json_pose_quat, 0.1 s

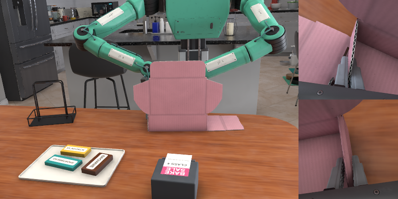R 526 -243 42, 47 0 -88, -1 -100 0, 15. L 544 -22 19, 53 14 -84, 26 -97 0, 3. Base. Camera 1712 -165 542, -94 -6 -33, -5 100 -5
{"right": {"position": [0.526, -0.243, 0.042], "rotation": [0.001, -0.970, 0.003, -0.242], "gripper": 0.015}, "left": {"position": [0.544, -0.022, 0.019], "rotation": [0.038, -0.950, -0.126, -0.283], "gripper": 0.003}, "base": [0.000, 0.000, 0.000]}

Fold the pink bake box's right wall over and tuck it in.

{"right": {"position": [0.527, -0.246, 0.043], "rotation": [-0.003, -0.970, 0.002, -0.244], "gripper": 0.008}, "left": {"position": [0.544, -0.019, 0.010], "rotation": [0.039, -0.946, -0.125, -0.297], "gripper": 0.005}}
